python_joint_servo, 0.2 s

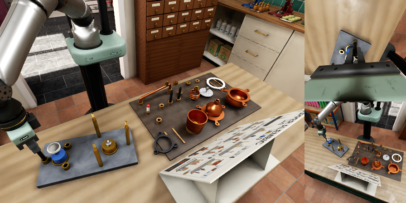R joints 22 59 -16 58 15 65 38, 636 -335 116, 0 -1 -100, -97 -26 0, 11. Torso joints 583. Base. Camera 1053 -181 588, -61 39 -69, 51 86 4
arm.servo_j([0.380, 1.031, -0.280, 1.006, 0.259, 1.134, 0.670])
arm.gripper.move(0.011)
torso.move(0.583)
base.move(0.000, 0.000, 0.000)

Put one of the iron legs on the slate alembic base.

arm.servo_j([0.385, 1.042, -0.274, 1.014, 0.265, 1.116, 0.663])
arm.gripper.move(0.000)
